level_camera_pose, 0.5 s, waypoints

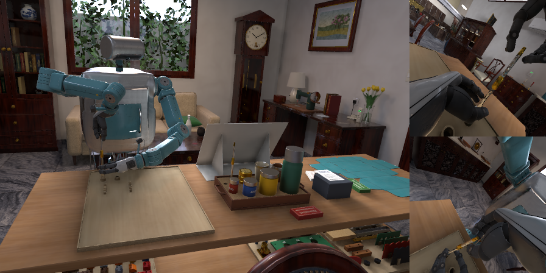R -413 360 1157, 0 100 1, -66 -1 75, 23, tips 15 27 124, 24 65 125, 6 65 125. L -410 499 1156, -96 25 14, 15 1 99, 21, tips 15 -28 124, 24 -64 125, 7 -65 125. Base. Camera 1391, 2 28 96, 100 -6 0
R397590539500600501434499575023t500500500i500500500m500500500 L398625539404525514515501599021t500500500i500500500m500500500 B500500500

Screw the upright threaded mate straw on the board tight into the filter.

R397600539500600500409500541016t500505499i500496499m500497499 L398632539410542513514500599023t500501500i500499500m500499500 B500501500
